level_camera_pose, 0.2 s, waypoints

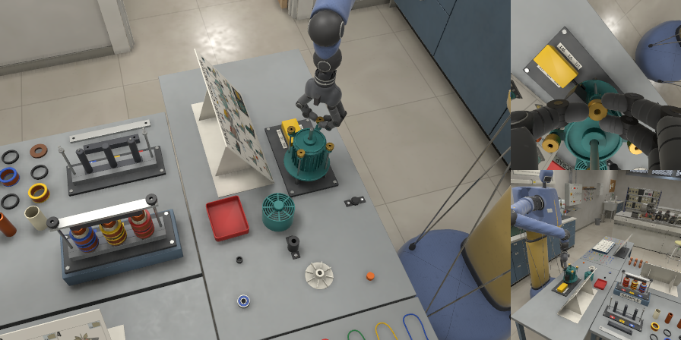R 200 1168 966, 3 100 -1, 87 -3 -49, 12, tips 0 -19 158, 15 16 160, -15 15 160. Base. Camera 1357, 0 83 56, 100 0 0
R550792492503600499587497451012t500500500i500500500m500500500 B500500500

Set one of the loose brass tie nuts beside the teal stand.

R550790491503600499587497451000t500504498i500496498m500497498
